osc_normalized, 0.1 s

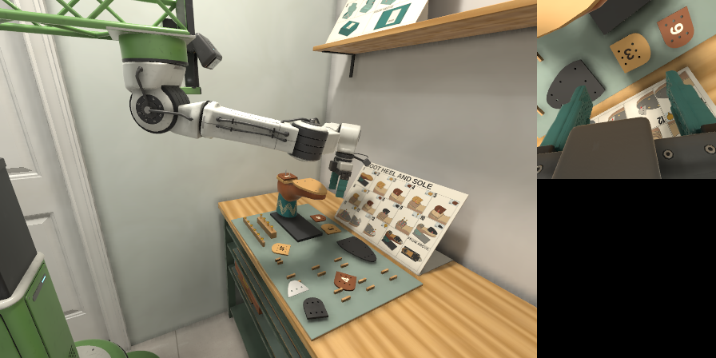R 935 5 990, -14 1 -99, 40 91 -5, 82. Base. Camera 286 -680 1365, 42 84 -35, 90 -44 2

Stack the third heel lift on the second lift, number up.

[-0.001, 0.001, -0.148, 0.019, 0.014, 0.135, -0.75, 0.000, 0.000, 0.000]
